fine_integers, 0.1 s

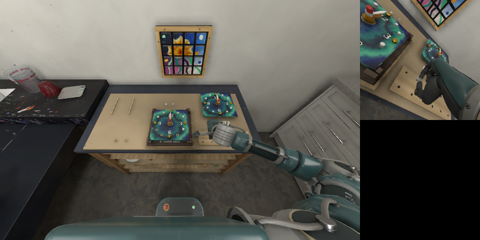R 455 -167 872, 5 -8 -100, 100 0 5, 1, tips 18 35 106, 18 57 108, 7 45 63, -10 43 56, -22 41 51. Base. Head 0 54. Camera 126 -4 1454, 59 0 -81, 0 -100 0
45462,-16733,87181,21611,21518,-419,128,1754,3453,10571,1848,5700,10752,652,4462,6289,-1001,4313,5586,-2172,4136,5112,0,0,0,-14,9410

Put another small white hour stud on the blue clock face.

45648,-16643,87548,19481,22321,-675,0,1776,4077,10336,1940,5120,10451,650,4464,6280,-1032,4257,5605,-2134,4135,5113,14,10,-2,-5,9412
